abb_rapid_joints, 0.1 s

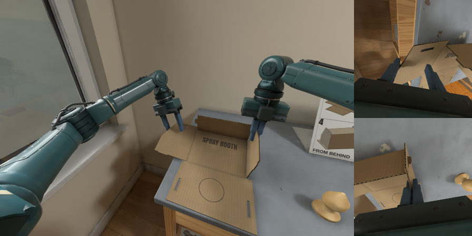R joints 102 16 -92 65 106 -101 51, 529 -81 116, -12 0 -99, -1 -100 1, 2. L joints 80 35 -65 64 98 -100 20, 557 205 60, -13 -38 -92, -15 -91 40, 59. Torso joints 248. Base. Camera 114 31 399, 80 30 -52, 35 -94 0
T_ROB_R: MoveAbsJ [102.4,15.9,-92.4,65.1,105.8,-100.7,50.9], vmax, fine, tool0;
T_ROB_R: g_MoveTo 2.2;
T_ROB_L: MoveAbsJ [80.3,35.1,-65.5,64.2,98.1,-99.7,20.2], vmax, fine, tool0;
T_ROB_L: g_MoveTo 59.0;
Set_torso [248.4];
Set_base [0.0,0.0,0.0];

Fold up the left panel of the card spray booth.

T_ROB_R: MoveAbsJ [102.5,16.1,-92.3,66.1,105.5,-99.7,51.3], vmax, fine, tool0;
T_ROB_R: g_MoveTo 0.2;
T_ROB_L: MoveAbsJ [83.1,35.7,-66.1,68.4,101.1,-100.4,24.9], vmax, fine, tool0;
T_ROB_L: g_MoveTo 57.7;
Set_torso [247.3];
Set_base [-0.1,-0.1,0.0];
